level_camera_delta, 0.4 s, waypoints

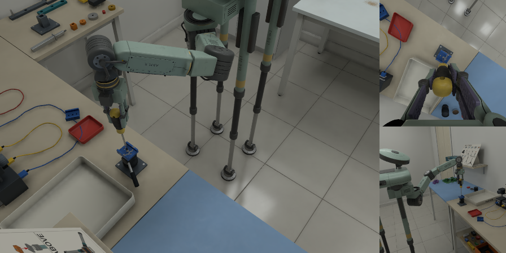R -233 760 679, 0 100 0, 99 0 -16, 31. Base. Camera 1025, -1 76 65, 100 1 0

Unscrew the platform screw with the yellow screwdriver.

R501506502500570500469 B500500500
